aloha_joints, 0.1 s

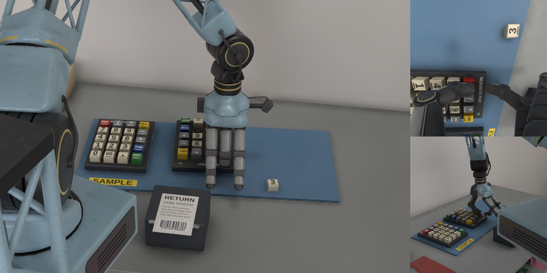R joints -21 54 -35 110 48 36 112, 651 -74 42, -7 -3 -100, -92 -39 8, 19, tips 0 -20 153, 30 124 157, 0 22 160, -30 124 158. Torso joints 581. Camera -520 -524 998, 75 32 -58, 41 -91 3
[-0.366, 0.947, -0.607, 1.916, 0.833, 0.627, 1.954, 0.12, 0.000, -0.020, 0.153, 0.030, 0.124, 0.157, 0.000, 0.022, 0.160, -0.030, 0.124, 0.158, 0.581]

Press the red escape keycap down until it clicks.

[-0.380, 0.966, -0.624, 1.898, 0.811, 0.658, 1.984, 0.21, 0.000, -0.032, 0.162, 0.030, 0.124, 0.158, 0.000, 0.025, 0.160, -0.030, 0.124, 0.157, 0.580]
